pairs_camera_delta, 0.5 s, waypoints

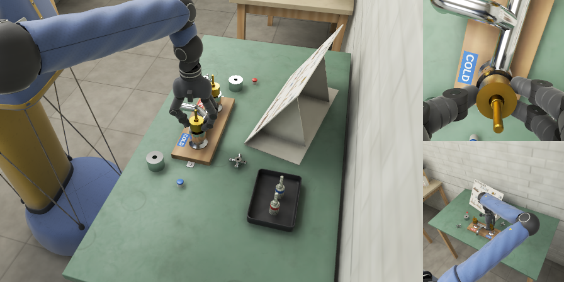R -49 -59 1142, 4 69 72, 100 4 -9, 34, tips 0 -28 176, 15 29 178, -15 29 178. Base. Camera 894, -3 -69 -72

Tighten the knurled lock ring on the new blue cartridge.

position x=+0 y=+1 z=-1 rotation rx=-1.6 ry=-25.1 rz=-26.2 grip=+13 thumb thumb_x=+0 thumb_y=-6 thumb_z=+0 index index_x=+0 index_y=+5 index_z=+0 middle middle_x=+0 middle_y=+6 middle_z=+0 | base forward=+0 left=+0 turn_left=+0.0
